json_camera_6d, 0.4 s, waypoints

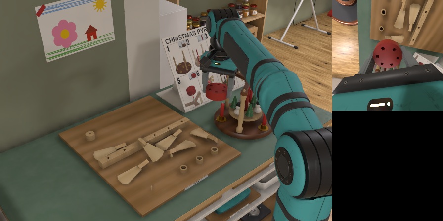R 163 -63 1242, -1 84 54, -91 -23 35, 70. Camera 848, 0 -84 -55
{"arm": {"position": [0.163, -0.063, 1.242], "rotation": [-0.419, 0.487, -0.766, -0.908, -0.233, 0.349], "gripper": 0.070}}

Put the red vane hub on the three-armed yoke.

{"arm": {"position": [0.269, -0.183, 1.303], "rotation": [-0.120, 0.535, -0.836, -0.993, -0.066, 0.100], "gripper": 0.060}}
